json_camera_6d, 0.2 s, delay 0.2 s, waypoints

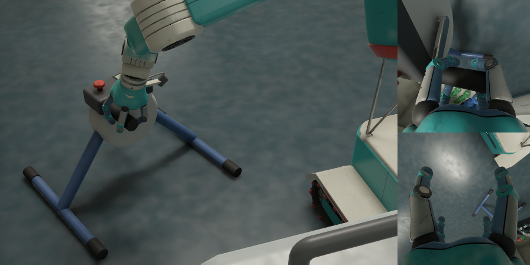R 416 -350 1354, 3 79 62, -96 20 -20, 126, tips 0 -73 123, 72 0 123, 0 72 123, -72 0 123. L -179 -23 1307, -27 70 66, 96 28 9, 29, tips 0 20 123, 19 0 123, 0 -22 124, -20 0 123. Camera 1063, -3 -79 -62
{"right": {"position": [0.416, -0.350, 1.354], "rotation": [0.279, 0.585, -0.762, -0.960, 0.195, -0.201], "gripper": 0.126, "thumb": [0.000, -0.073, 0.123], "index": [0.072, 0.000, 0.123], "middle": [0.000, 0.072, 0.123], "ring": [-0.072, 0.000, 0.123]}, "left": {"position": [-0.179, -0.023, 1.307], "rotation": [0.123, -0.657, 0.744, 0.956, 0.280, 0.090], "gripper": 0.029, "thumb": [0.000, 0.020, 0.123], "index": [0.019, 0.000, 0.123], "middle": [0.000, -0.022, 0.124], "ring": [-0.020, 0.000, 0.123]}}

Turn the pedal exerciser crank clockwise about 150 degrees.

{"right": {"position": [0.416, -0.350, 1.354], "rotation": [0.279, 0.585, -0.761, -0.960, 0.195, -0.201], "gripper": 0.126, "thumb": [0.000, -0.073, 0.123], "index": [0.072, 0.000, 0.123], "middle": [0.000, 0.072, 0.123], "ring": [-0.072, 0.000, 0.123]}, "left": {"position": [-0.139, -0.058, 1.324], "rotation": [0.124, -0.658, 0.743, 0.956, 0.279, 0.087], "gripper": 0.025, "thumb": [0.000, 0.021, 0.123], "index": [0.020, 0.000, 0.123], "middle": [0.000, -0.018, 0.123], "ring": [-0.021, 0.000, 0.123]}}
